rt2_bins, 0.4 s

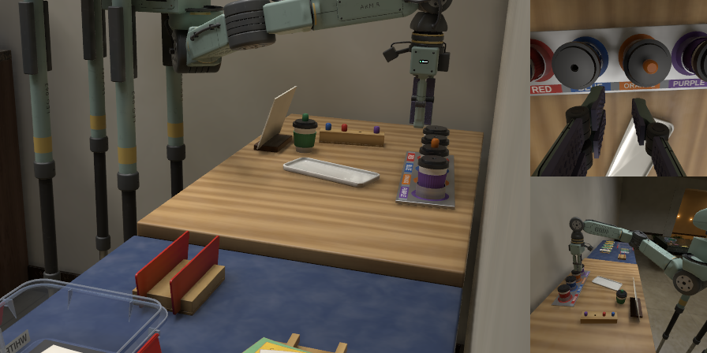R 792 -156 133, 0 0 -100, 1 -100 0, 27. Base. Camera 903 -1606 445, -28 91 -30, 95 30 3

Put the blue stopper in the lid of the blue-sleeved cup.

0 77 178 124 128 128 128 197 128 128 128
